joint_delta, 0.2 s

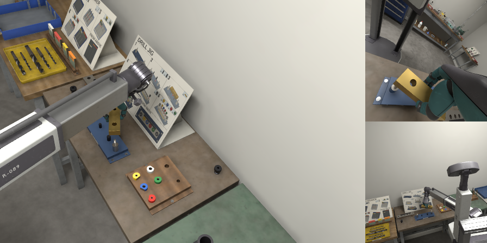R joints -28 86 248 27 -107 -132, 594 369 142, 6 3 -100, -95 31 -5, 36, tips 16 20 122, 23 71 123, 7 71 123, -8 28 64, -17 31 56. Torso joints 704. Base. Camera 361 -523 1093, 36 59 -72, 89 -44 9

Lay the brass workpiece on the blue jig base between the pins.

R440490511422462358485t502533488i498480495m499482493r500500498l500500501
